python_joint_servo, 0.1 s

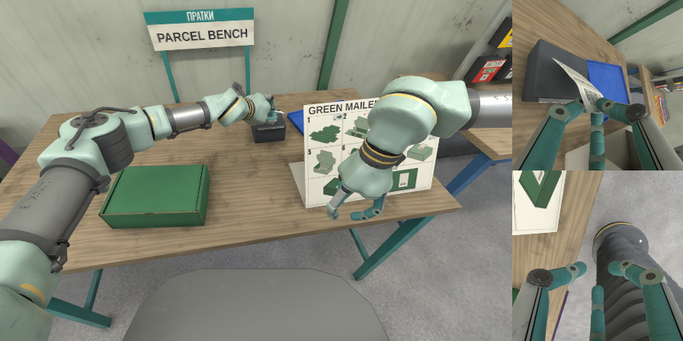R joints 107 49 -106 130 -106 90 51, 366 -190 170, -6 9 -99, -100 0 6, 34, tips 0 -26 147, 22 12 147, -22 13 147. L joints 82 14 -94 67 -139 31 35, 754 -52 160, 70 -51 -50, 40 -29 87, 0, tips 0 6 146, 5 -6 146, -7 -5 146. Torso joints 356. Base. Head 0 48. Camera 105 -1 588, 67 0 -75, 0 -100 0
right.servo_j([1.876, 0.857, -1.859, 2.271, -1.849, 1.578, 0.893])
right.gripper.move(0.034)
right.move_thumb(0.000, -0.026, 0.147)
right.move_index(0.022, 0.012, 0.147)
right.move_middle(-0.022, 0.013, 0.147)
left.servo_j([1.429, 0.240, -1.649, 1.170, -2.433, 0.535, 0.607])
left.gripper.move(0.000)
left.move_thumb(0.000, 0.006, 0.146)
left.move_index(0.005, -0.006, 0.146)
left.move_middle(-0.007, -0.005, 0.146)
torso.move(0.356)
base.move(0.000, 0.000, 0.000)
head.move(0.000, 0.838)

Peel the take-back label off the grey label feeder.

right.gripper.move(0.035)
right.move_thumb(0.000, -0.025, 0.147)
right.move_index(0.022, 0.013, 0.147)
left.servo_j([1.486, 0.251, -1.651, 1.202, -2.380, 0.575, 0.577])
left.move_thumb(0.000, -0.006, 0.139)
left.move_index(-0.009, 0.005, 0.136)
left.move_middle(0.006, 0.003, 0.137)
base.move(0.000, 0.000, 0.001)
